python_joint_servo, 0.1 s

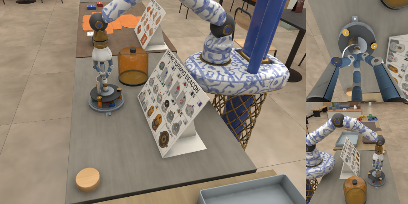R joints -2 49 -1 76 1 56 -145, 623 13 153, 0 0 -100, -82 57 0, 0, tips 0 -7 147, 7 3 147, -7 4 147. Torso joints 582. Base. Camera 634 983 722, -20 -77 -60, -97 23 4
arm.servo_j([-0.033, 0.852, -0.019, 1.319, 0.019, 0.974, -2.522])
arm.gripper.move(0.000)
arm.move_thumb(0.000, -0.007, 0.147)
arm.move_index(0.007, 0.003, 0.147)
arm.move_middle(-0.007, 0.004, 0.147)
torso.move(0.582)
base.move(0.000, 0.000, 0.000)

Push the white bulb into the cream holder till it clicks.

arm.servo_j([-0.035, 0.870, -0.020, 1.316, 0.018, 0.964, -2.520])
arm.move_thumb(0.000, -0.001, 0.144)
arm.move_index(-0.001, -0.001, 0.143)
arm.move_middle(0.001, 0.000, 0.143)
